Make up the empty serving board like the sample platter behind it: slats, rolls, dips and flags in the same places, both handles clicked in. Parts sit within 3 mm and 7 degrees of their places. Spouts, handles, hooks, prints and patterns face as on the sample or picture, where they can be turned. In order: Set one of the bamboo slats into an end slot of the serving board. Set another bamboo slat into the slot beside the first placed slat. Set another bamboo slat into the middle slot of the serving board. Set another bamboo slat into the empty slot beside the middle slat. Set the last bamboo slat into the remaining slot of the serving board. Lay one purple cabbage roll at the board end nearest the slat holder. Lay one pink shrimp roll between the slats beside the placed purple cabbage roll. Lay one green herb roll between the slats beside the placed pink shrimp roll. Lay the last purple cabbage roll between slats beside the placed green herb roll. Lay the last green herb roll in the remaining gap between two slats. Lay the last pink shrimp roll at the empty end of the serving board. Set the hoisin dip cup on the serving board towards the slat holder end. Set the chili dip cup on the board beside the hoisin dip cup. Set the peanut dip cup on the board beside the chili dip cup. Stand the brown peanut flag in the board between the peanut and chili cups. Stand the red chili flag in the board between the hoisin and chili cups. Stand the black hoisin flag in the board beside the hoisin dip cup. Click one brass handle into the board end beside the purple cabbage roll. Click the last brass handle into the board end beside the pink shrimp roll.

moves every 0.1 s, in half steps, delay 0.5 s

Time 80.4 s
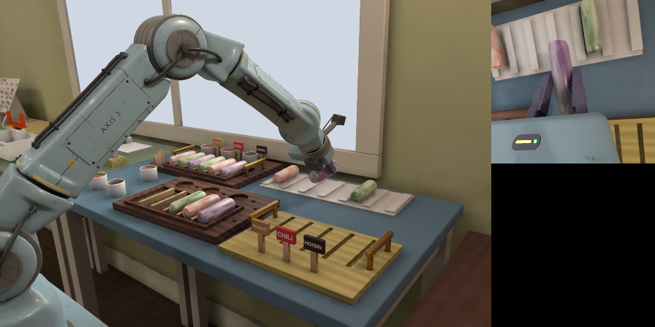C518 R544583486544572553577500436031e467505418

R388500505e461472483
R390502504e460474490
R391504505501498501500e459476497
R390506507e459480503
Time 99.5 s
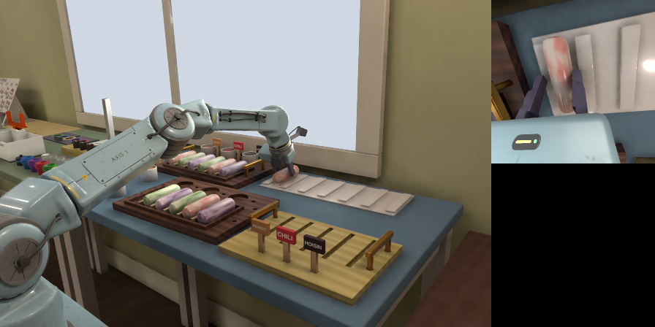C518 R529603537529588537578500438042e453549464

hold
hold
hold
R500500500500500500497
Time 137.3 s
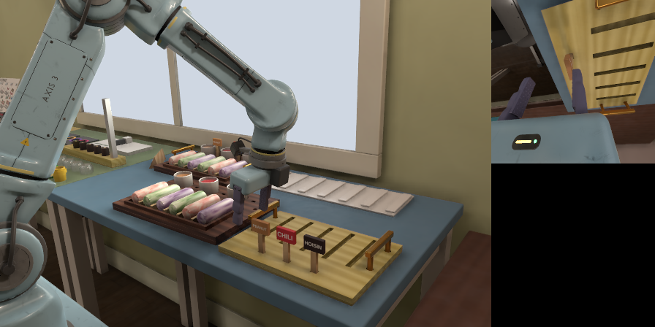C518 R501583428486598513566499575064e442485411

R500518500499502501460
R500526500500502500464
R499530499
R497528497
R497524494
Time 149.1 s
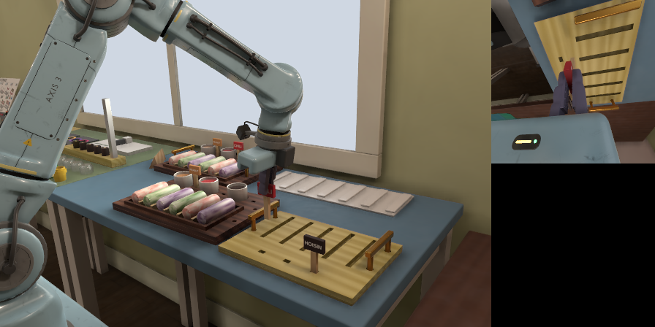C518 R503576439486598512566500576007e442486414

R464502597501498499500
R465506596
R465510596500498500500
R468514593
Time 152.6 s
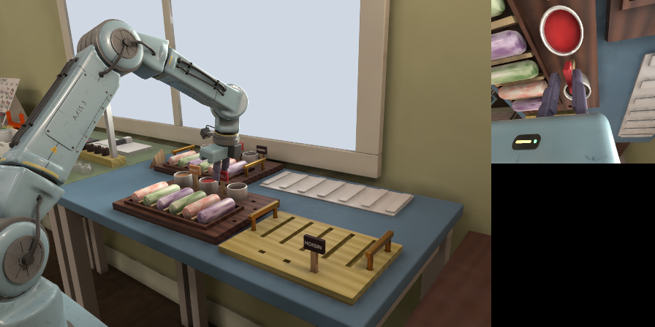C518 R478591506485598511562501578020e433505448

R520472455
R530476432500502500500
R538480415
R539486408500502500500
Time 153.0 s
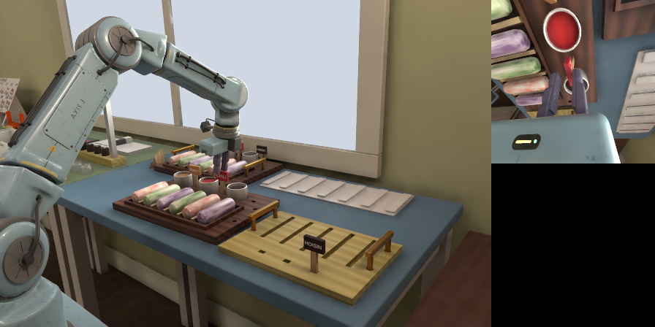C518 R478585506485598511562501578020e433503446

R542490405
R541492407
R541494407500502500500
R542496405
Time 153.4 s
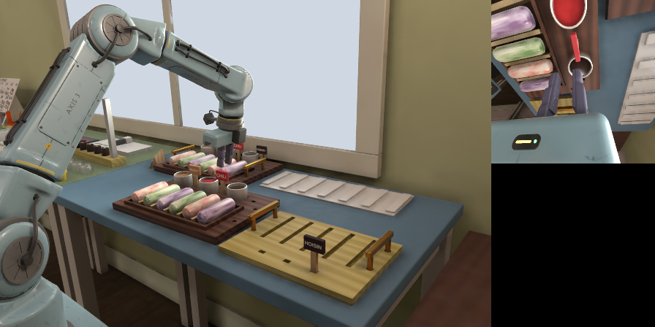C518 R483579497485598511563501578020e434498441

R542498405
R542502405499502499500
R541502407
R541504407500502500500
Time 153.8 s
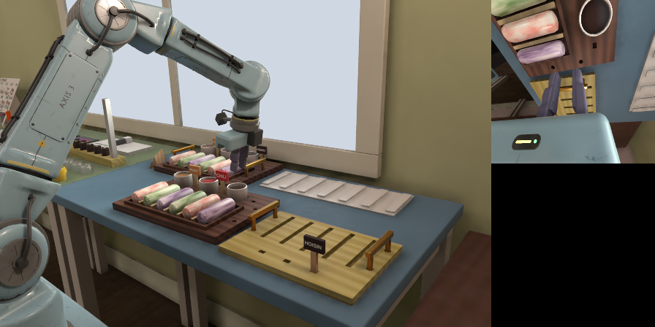C518 R493577474485598512563500577020e438491428

R542506405
R541506407
R541510407
R541512407500502500500
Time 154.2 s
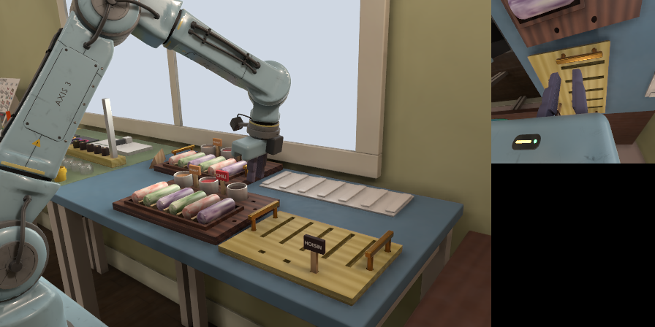C518 R502576455486598512564500576020e442489422

R541516409
R537520417499502499500
R532524431
R522528450
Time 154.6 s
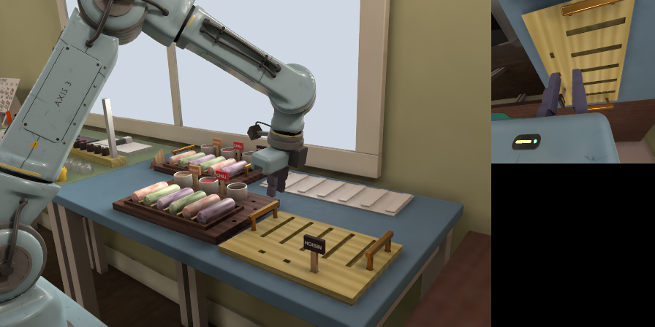C518 R512578432486598512565500576020e450489412

R510532471
R502534489
R498532496
R497528497
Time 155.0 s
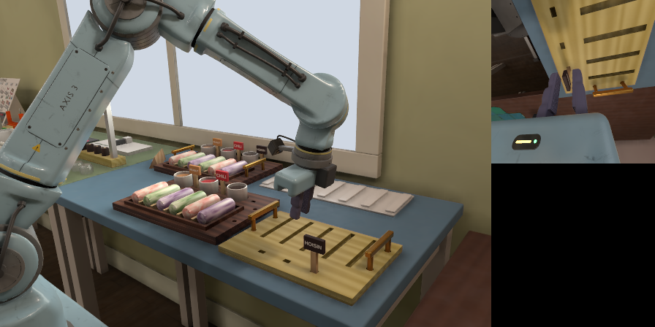C518 R520581415486598513566500575020e456491408

R497520497
hold
hold
hold
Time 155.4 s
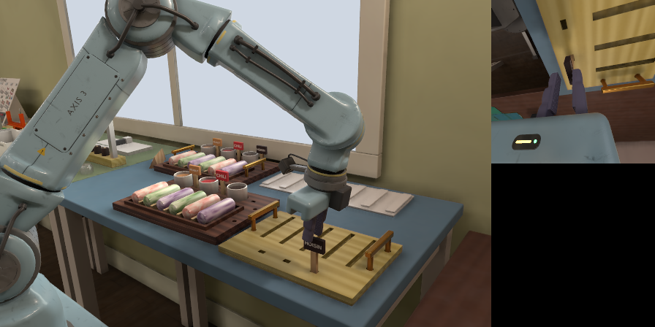C518 R524588408486598513566500575020e461494406

R500500500500502500480
hold
hold
hold
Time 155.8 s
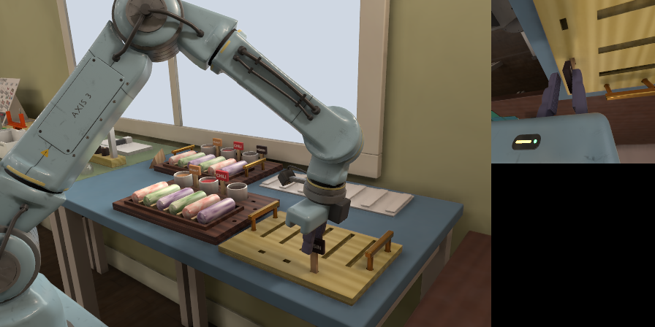C518 R523592407487598512566500575020e463496406

hold
hold
R500492500
R500476500
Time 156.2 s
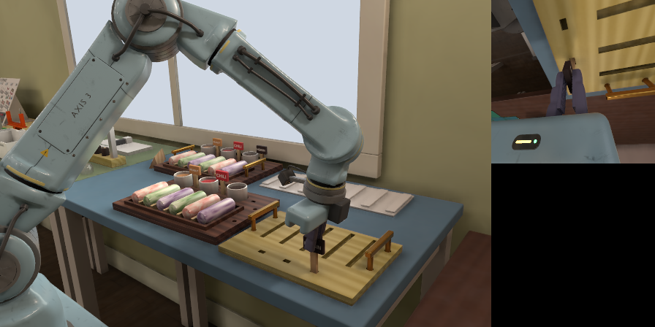C518 R523592407487598513567499574008e463496406

R497464506
R494462519
R490462540500498500500
R482466563
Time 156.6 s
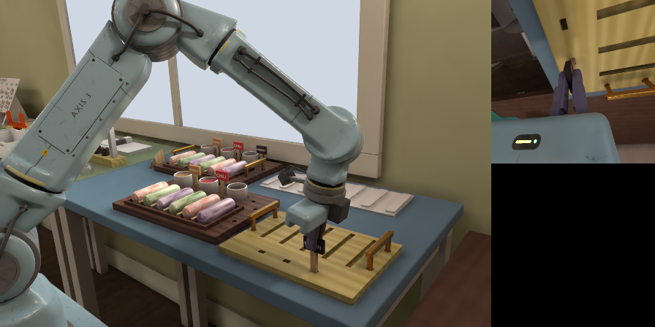C518 R523591407487598513567500574007e462495406

R477470583
R475474591500498503500
R474478596
R472484597500498500500
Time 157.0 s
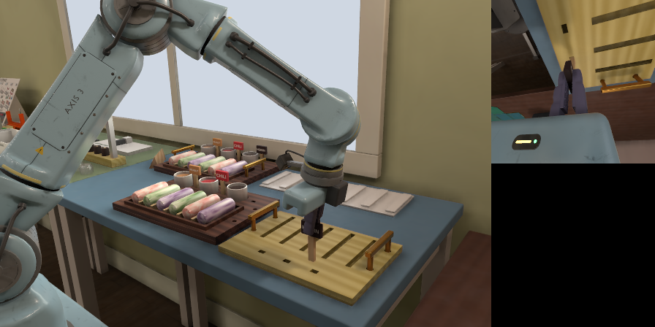C518 R522583412487598512566500575007e458492407

R471488596
R472490597
R474494599501498501500
R472498600
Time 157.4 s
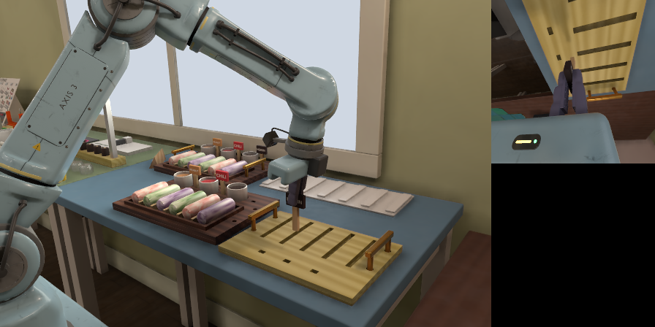C518 R517578428486598512566501575007e453490411

R472502597500498500500
R472504597
R474512596500498500500
R475520594
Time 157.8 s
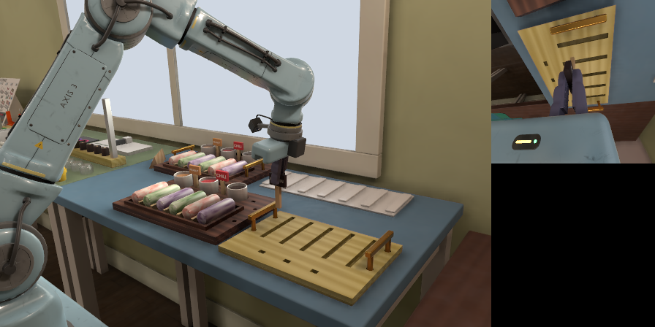C518 R509575452485598512565501576007e447491421

R477528583503498500500
R481536564
R487538543
R494530521500500500500
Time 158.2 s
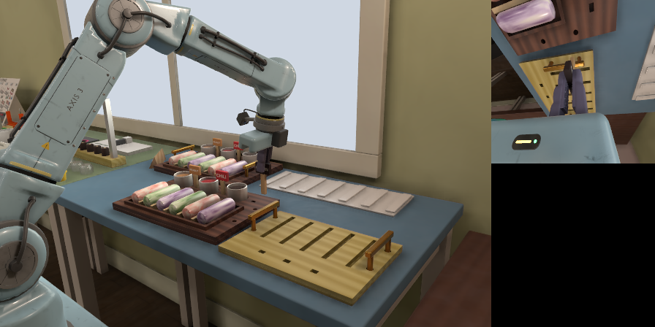C518 R503576474485598511564501577007e444496431

R497520506
R500510500
hold
R500500500
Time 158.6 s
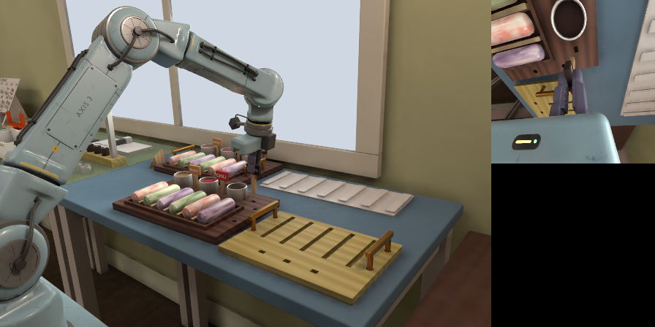C518 R498584488485598512563500578007e444502439

hold
R500502500
R500508503500498500500
R500514503
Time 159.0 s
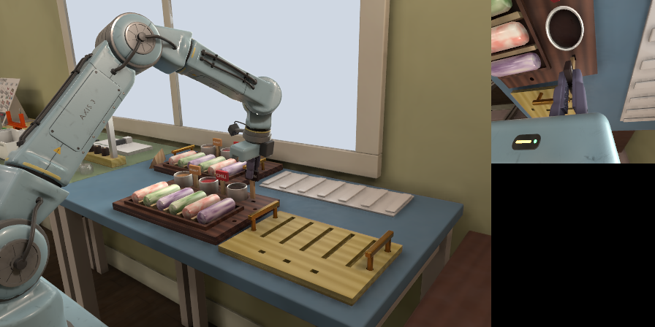C518 R498586489485598512563501578007e444503440

R501514501
R500514500
R500514500
R500514500
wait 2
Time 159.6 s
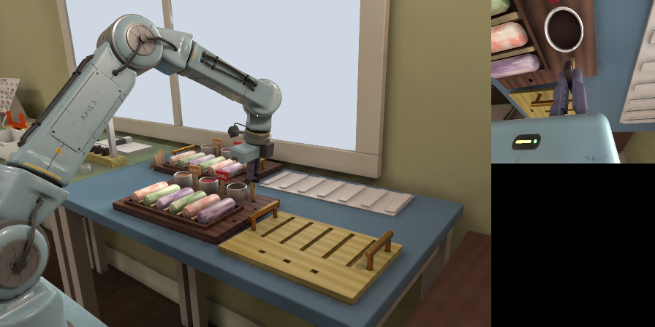C518 R498588490485598511562501578007e445505441

R500500500499500499515
hold
hold
hold
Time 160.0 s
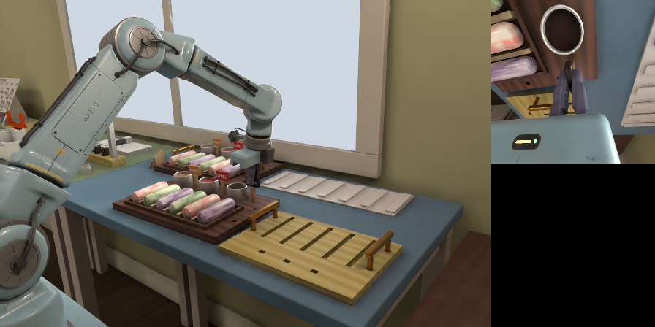C518 R498591490485598511562501578007e445505442

hold
R501490501
R502478504
R502470504
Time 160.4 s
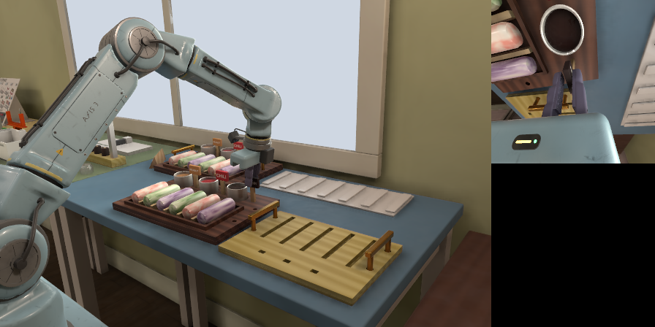C518 R498591490485598511562501578020e445505442

R501468501
R501472496501506501500
R502482489501516501500
R504492481503526500500e484488496
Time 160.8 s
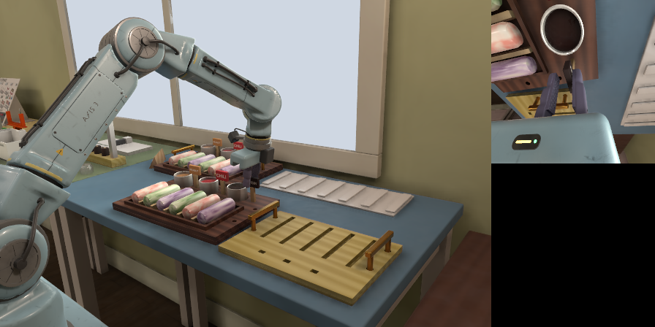C518 R498590490485598511562501578022e445505442

R505494477503532500500e481486496
R503496476500536500500e486484492
R508498474500538500500e487484491
R505500474503536500500e486486492
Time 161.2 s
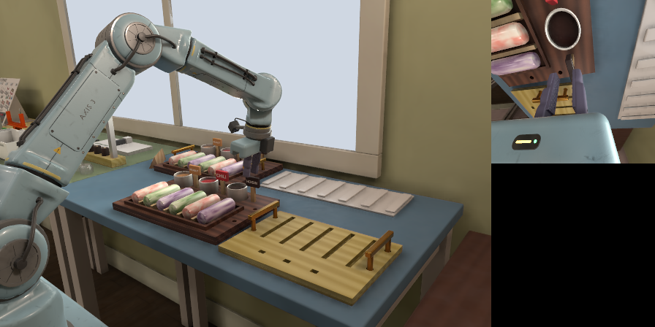C518 R498584490485598512564500577022e444503440

R505500474503536500500
R505502474503536500500
R505502474503536500500
R505502474503536500500
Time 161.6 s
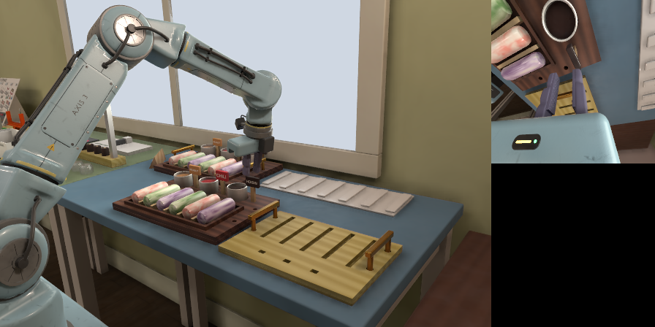C518 R500582485488598516580500560022e441500439

R506502473501538501500
R506504473501538501500
R505504474501536499500
R505504474501536499500
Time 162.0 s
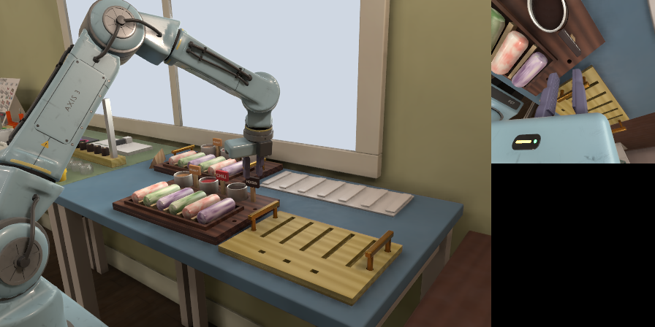C518 R501583479494598520595499532022e437496437

R505504474503536500500
R508504474503536500500
R506506473503536500500
R505508474501536501500
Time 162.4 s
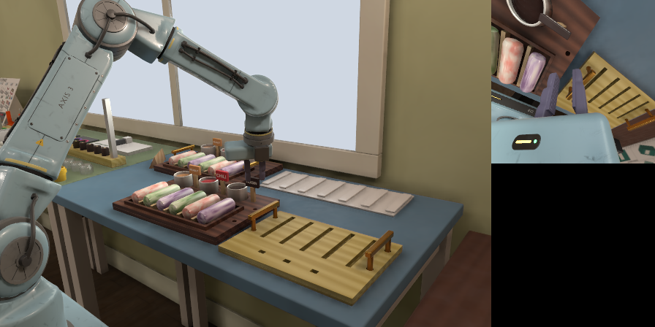C518 R502583473500597523600499504022e434495436

R506508473501536501500
R506508473501536499500
R505510472501536499500
R503512476503532500500
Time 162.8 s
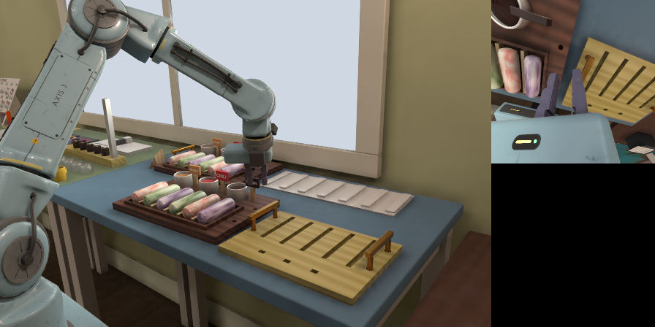C518 R504584467507597523597499476022e432494436

R505514480501528501500
R502512486500520500500
R501512493500512500500
R501508496
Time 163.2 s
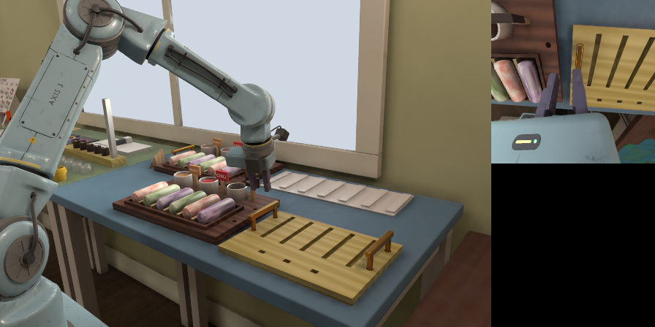C518 R505586461513597522587500450022e430494438

hold
hold
R499510499
R497522500
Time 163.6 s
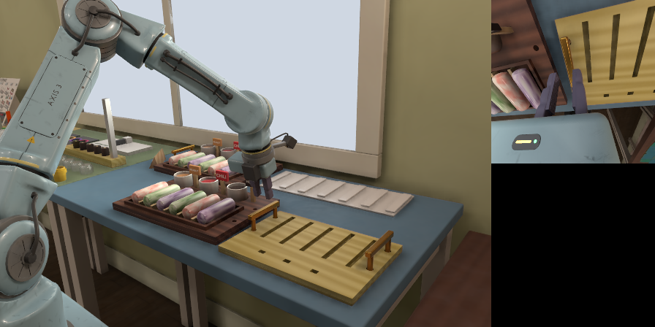C518 R506589458516597520576501435022e429495439

R499528501
R497530503501500499500
R497530503
R496526502
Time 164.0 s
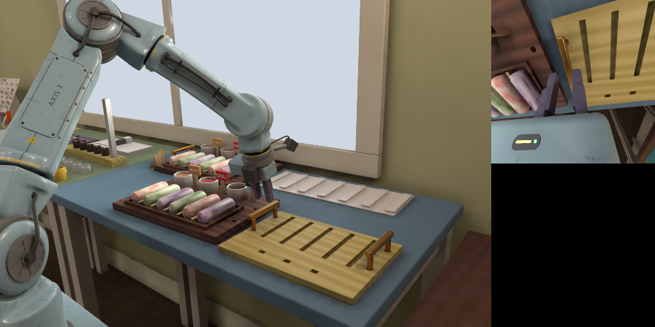C518 R506590457516597520575501434022e430496440

R497514503
hold
R500500500
hold
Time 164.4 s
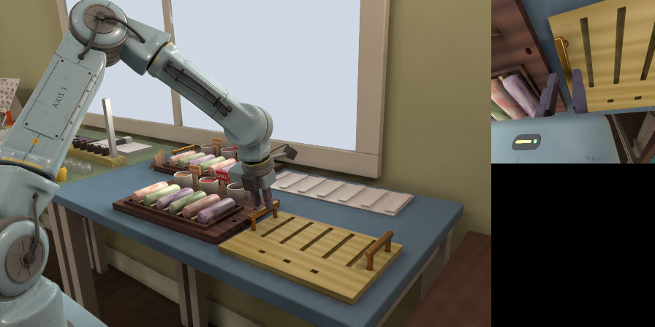C518 R505596457517596520575501434022e432498441

R500500500500500500478
hold
hold
hold
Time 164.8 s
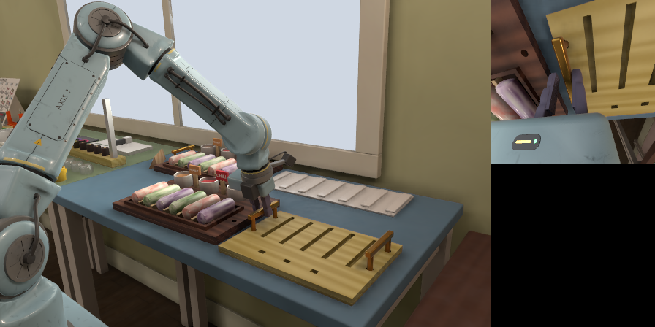C518 R505599458517596520575501434022e432499442

hold
hold
R500498500
R500484500
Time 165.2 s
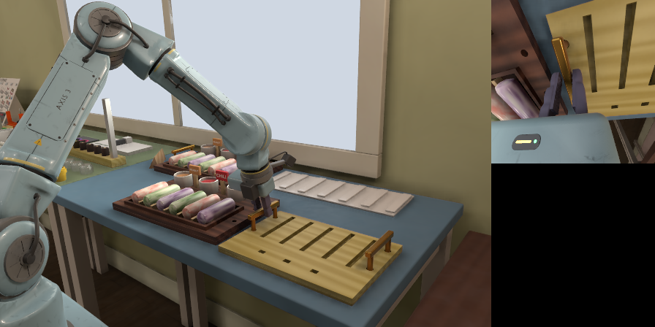C518 R505599458517596520575501434012e432499442

R499468501
R489466506
R479472513499498501500
R465476522500496503500
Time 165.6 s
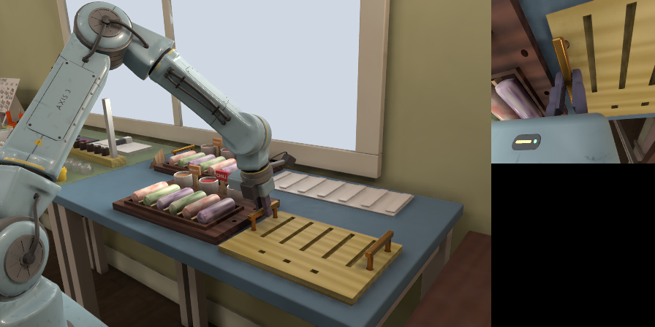C518 R505599458517596520575501434011e432499442

R453480530501494501500
R454492528
R464502524500496500500
R478512515
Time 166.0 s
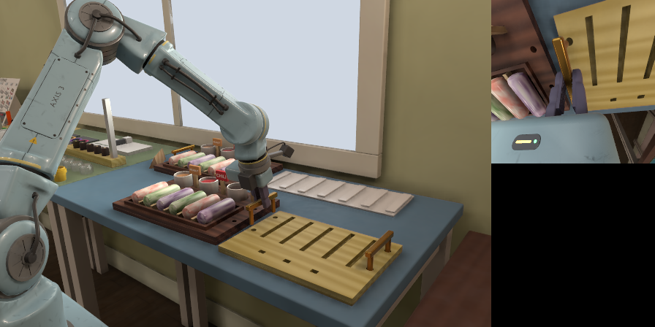C518 R503592459517597520575501434011e428496440

R489514506
R497508503
hold
R500500500
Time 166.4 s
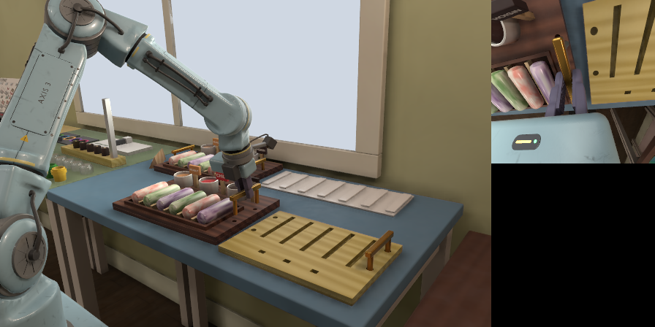C518 R493590465515597521577502437011e421493440

hold
hold
R504504507
R510510512500498497500
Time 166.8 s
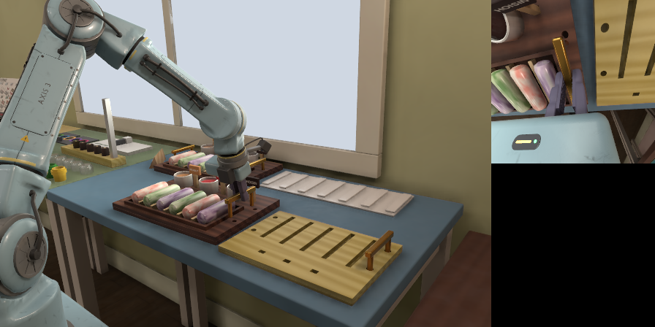C518 R492592466515597521578502437011e420494441

R510512512
R506510505
R503510503
R500510500
R500510500
R500512500
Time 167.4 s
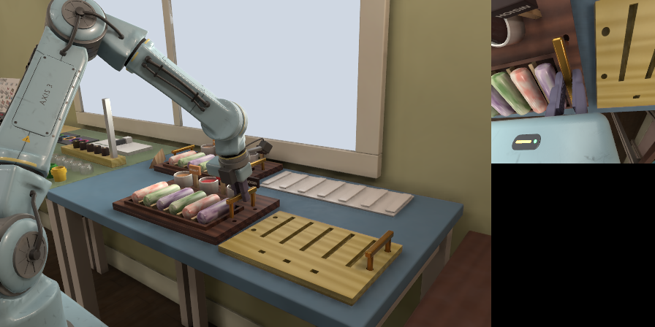C518 R493594468516596521578501438011e421496443

R500514500499500501500
R500516500
R500518500499500501500
R500524500
